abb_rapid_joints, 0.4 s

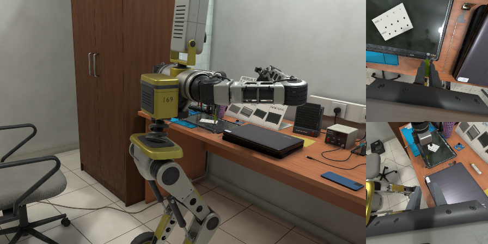R joints 99 54 -89 118 -60 54 -32, 379 -54 997, 0 71 -71, 100 0 0, 30. L joints 84 53 -87 115 -94 92 -108, 394 208 861, -1 3 -100, 17 -99 -3, 10. Torso joints 339. Base. Camera -632 -1185 1320, 48 83 -29, 87 -49 4
T_ROB_R: MoveAbsJ [98.6,54.2,-89.4,118.4,-59.7,54.4,-32.1], vmax, fine, tool0;
T_ROB_R: g_MoveTo 29.9;
T_ROB_L: MoveAbsJ [83.9,52.9,-87.2,115.1,-94.4,91.5,-108.2], vmax, fine, tool0;
T_ROB_L: g_MoveTo 10.2;
Set_torso [338.7];
Set_base [0.0,0.0,0.0];

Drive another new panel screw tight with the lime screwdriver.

T_ROB_R: MoveAbsJ [98.3,54.2,-89.7,118.5,-60.1,54.0,-32.2], vmax, fine, tool0;
T_ROB_L: MoveAbsJ [82.7,53.2,-86.3,115.3,-95.1,91.7,-52.7], vmax, fine, tool0;
T_ROB_L: g_MoveTo 0.2;
Set_torso [341.8];
